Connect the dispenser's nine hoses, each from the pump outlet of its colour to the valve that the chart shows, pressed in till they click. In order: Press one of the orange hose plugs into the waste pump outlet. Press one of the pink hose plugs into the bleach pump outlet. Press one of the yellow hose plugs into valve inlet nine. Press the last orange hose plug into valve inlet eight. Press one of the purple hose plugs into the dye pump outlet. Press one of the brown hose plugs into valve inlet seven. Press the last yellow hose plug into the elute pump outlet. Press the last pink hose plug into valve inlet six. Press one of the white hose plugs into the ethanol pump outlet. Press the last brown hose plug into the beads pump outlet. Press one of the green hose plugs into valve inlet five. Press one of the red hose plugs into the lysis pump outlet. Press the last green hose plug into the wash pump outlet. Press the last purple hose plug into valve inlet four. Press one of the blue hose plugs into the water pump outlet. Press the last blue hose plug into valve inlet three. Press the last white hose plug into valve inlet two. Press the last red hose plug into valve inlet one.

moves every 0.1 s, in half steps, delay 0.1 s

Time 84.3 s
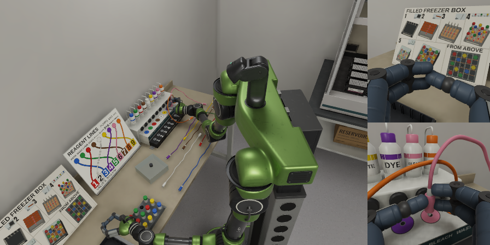C542 R453800644439502579578488561004t500491625i512511631m488512632e524773531 L384791408400502508508507599000t500505628i512496631m488496631e524783378

hold
hold
hold
hold
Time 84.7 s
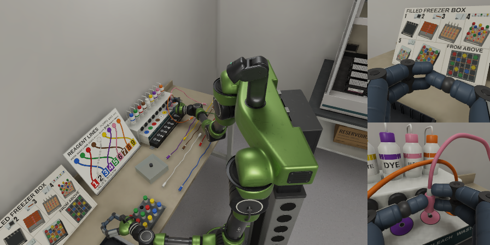C542 R453800645439502579578488561004t500491625i512511631m488512632e523772532 L384791408400502508508507599000t500505628i512496631m488496631e524783378

R502504501
R501510505501500503500
R499514509
R497512510
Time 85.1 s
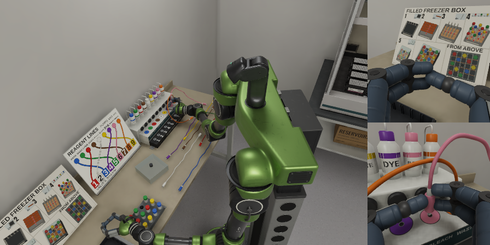C542 R453801645439502579578488561004t500491625i512511631m488512632e523772532 L384791408400502508508507599000t500505628i512496631m488496631e524783378

R495510509
R494508506
R498508503
R500508500
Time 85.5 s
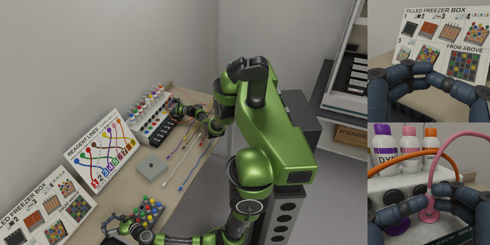C542 R452803647439501579579489561004t500491625i512511631m488512632e522770536 L384791408400502508508507599000t500505628i512496631m488496631e524783378

R501512498
R502518497t500512493i500486492m500484490
R502526497t500514491i500485490m500482488
R502532497t500516489i500483489m500481487
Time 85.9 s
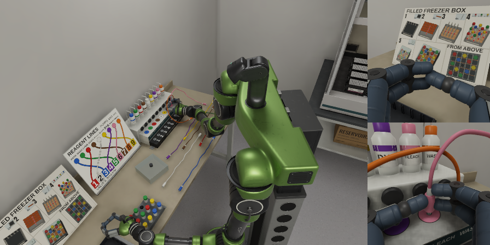C542 R452804647439500579579489561004t500491625i512511631m488512632e522769537 L384791408400502508508507599000t500505628i512496631m488496631e524783378

R502538497i500482488m500480486
R502540497
hold
hold
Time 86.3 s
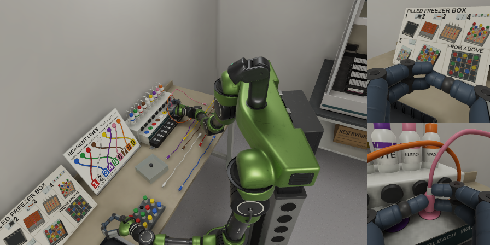C542 R452806647439500579579489561004t500491625i512511630m488512632e521767540 L384791407400502508508507599000t500505628i512496631m488496631e524783378

R502518497
R502506497
R502498497
R502494497498500499500
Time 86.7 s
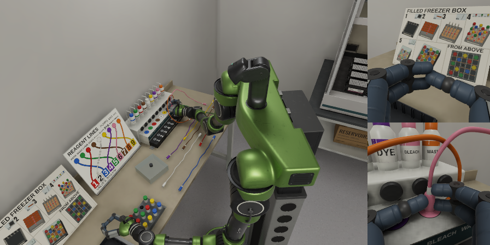C542 R451806647439500579579489561003t500491625i512511630m488512632e521767539 L384791407400502508508507599000t500505628i512496631m488496631e524783378

R504492498
hold
hold
Rt500514491i500485491m500483489
